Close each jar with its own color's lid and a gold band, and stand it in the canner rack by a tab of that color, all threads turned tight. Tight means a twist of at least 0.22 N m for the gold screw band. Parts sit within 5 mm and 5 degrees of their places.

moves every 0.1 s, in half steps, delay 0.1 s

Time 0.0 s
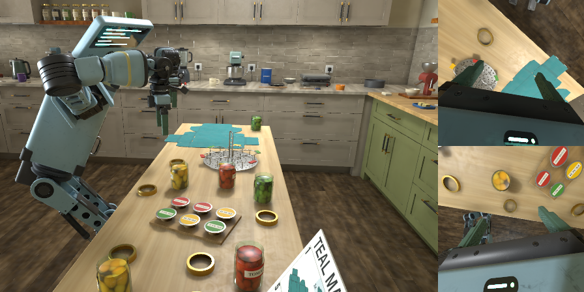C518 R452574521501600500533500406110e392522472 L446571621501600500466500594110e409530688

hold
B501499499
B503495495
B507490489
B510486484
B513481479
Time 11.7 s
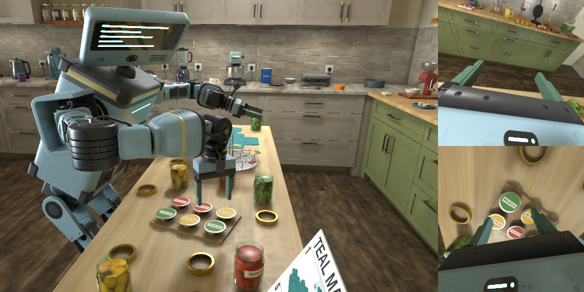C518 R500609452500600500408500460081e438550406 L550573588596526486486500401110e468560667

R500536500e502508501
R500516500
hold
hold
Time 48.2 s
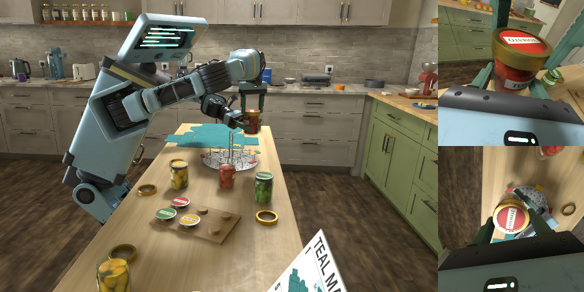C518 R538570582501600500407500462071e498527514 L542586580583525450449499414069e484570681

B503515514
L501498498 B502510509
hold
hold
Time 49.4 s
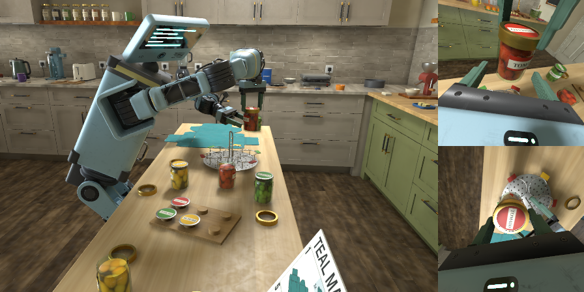C518 R538570592500600500409500459071e502527525 L533585595585526453452500412094e477570698

R495498469500464500500 L485488585500488500500
R494506458502444501500 L507484602500480500500
R495516455502430501500 L520482614502474501500
R495528467500432500500e501520463 L527480619502470501500
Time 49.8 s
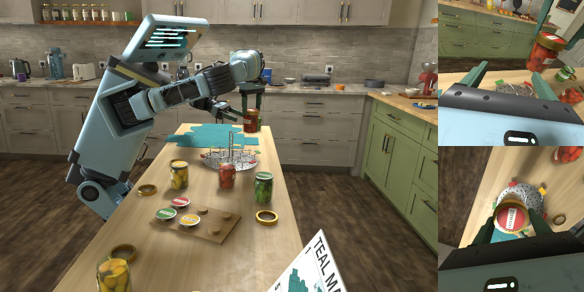C518 R538571585501600501427501431071e502529519 L529583617589526463462500407094e467569711

R497534482498442499500e503518482 L529480619500468500500
R497528495498458501500e502514492 L527480621500468500500
R498518499499476502500 L527480621500468500500
R500508500500490500500 L527480621500468500500e451480533
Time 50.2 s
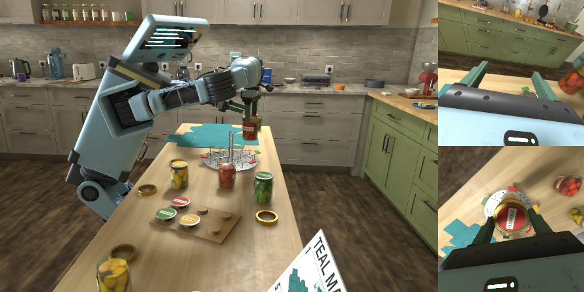C518 R537578581500600500459500409071e503533513 L535578643595526485485500401094e454565722

L526480618500468500500e457480527
L523482607502472501500e462484522
L518486593502476501500e471492514
L514488567501482498500e481496509
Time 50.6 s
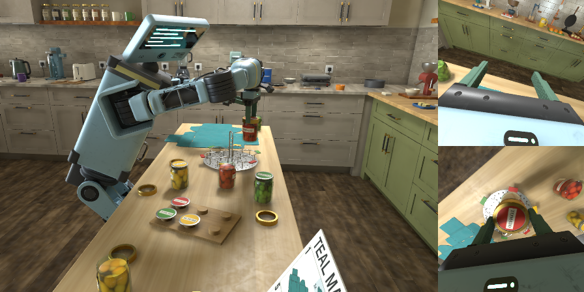C518 R537579581501600500461500408071e503534513 L540574668596526507507500400094e445561728

L507494540500490500500e488494507
L503498518500496500500
hold
hold
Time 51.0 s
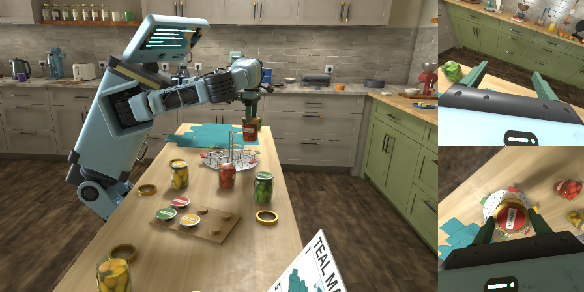C518 R537579581500600500461500408071e503534513 L541573676596526513514500401094e441560729

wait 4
R499498502 L498500501
hold
hold
hold
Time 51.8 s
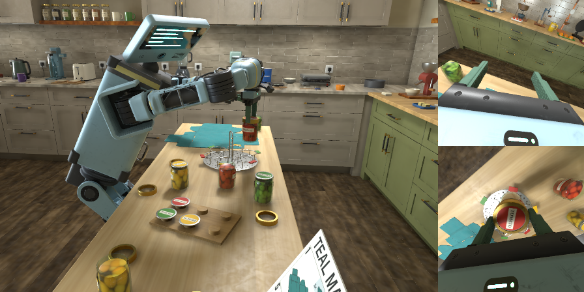C518 R537579582501600500461500408071e503534513 L541573676596526513514500401094e441560730

R489510507
R479524515
R476546518500498500500
R481562515
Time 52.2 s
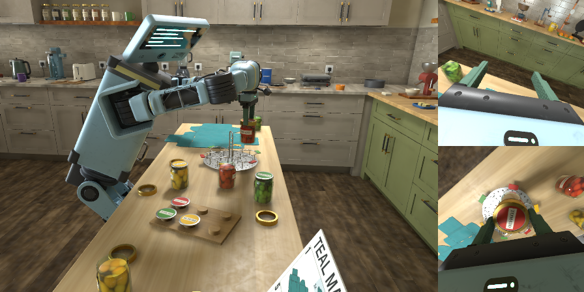C518 R535582583501600500461500408071e503535513 L541573676596526513514500401094e441560730

R488572507
R496572501e506534495
R498568499e504530495
R500560500e503528497
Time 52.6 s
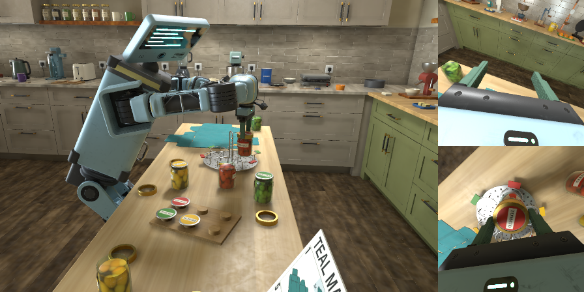C518 R532599585501600500462501408071e505543513 L541573676596526513514500401094e441560730

R500546500e502522499 L500500500
R498528499e502514501
R498518499e501510498
R500512500e500504500
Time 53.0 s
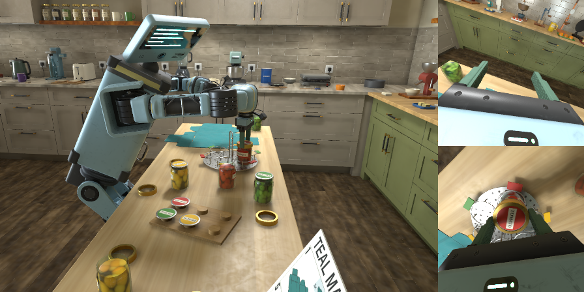C518 R532609585501600500462500408071e506548513 L541573676596526513514500401094e441560730

hold
hold
hold
hold
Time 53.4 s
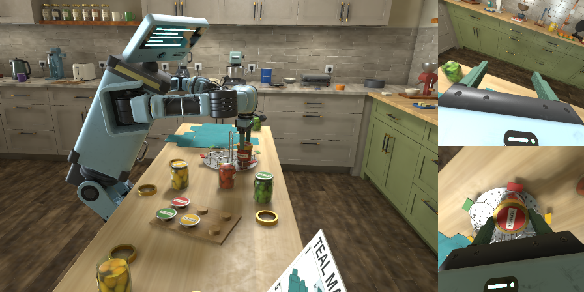C518 R532610585501600500462501408071e506548513 L541573676596526513514500401094e441560730

R500502500502500501510
hold
hold
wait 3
R501470498500492500506
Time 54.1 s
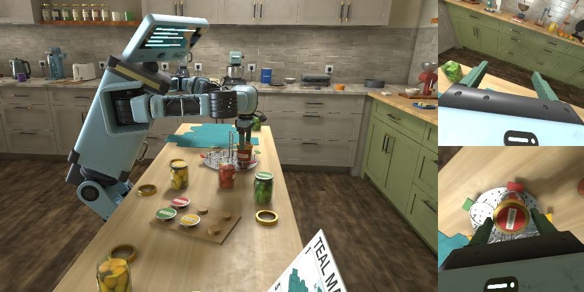C518 R533610585501600501462501408081e506549513 L541573676596526513514500401094e441560730

R500438494498482499500
R502432478498472499500
R504448457500462500500
R508470425500452500500e481490436
